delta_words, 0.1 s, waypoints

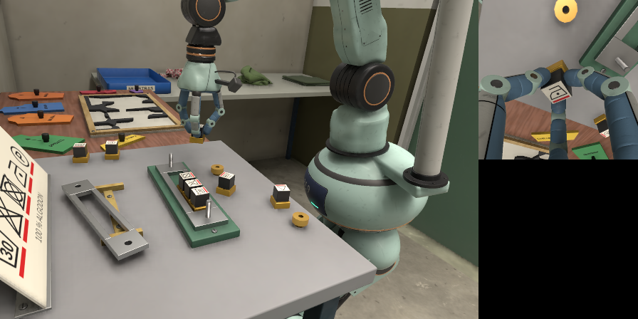R -73 237 704, 0 100 0, -89 0 -45, 20, tips 0 -18 146, 13 8 145, -18 11 146. Base. Camera 323, 3 39 92, 100 -8 0

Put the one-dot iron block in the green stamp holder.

R left 3 up 2 near 21 cw 23 close 15t500526485i473484479m531479477 B500501500
